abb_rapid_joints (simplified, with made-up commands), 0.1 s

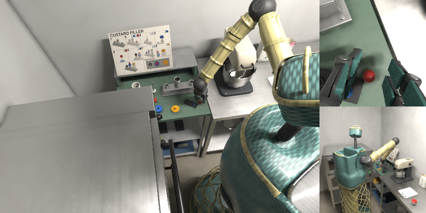R joints 122 20 29 124 84 49 158, 593 -171 49, 11 -25 -96, -91 -40 0, 45. Torso joints 778. Base. Camera 18 475 1213, 49 -26 -83, -57 -82 -8
MoveAbsJ [122.4,20.2,28.8,124.4,84.4,49.3,158.4], v10, fine, tool0;
g_MoveTo 44.5;
Set_torso [778.4];
Set_base [0.0,0.0,0.0];

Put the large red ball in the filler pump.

MoveAbsJ [120.6,19.7,28.4,123.8,82.6,48.8,159.8], v150, fine, tool0;
Set_base [-0.2,0.0,0.0];
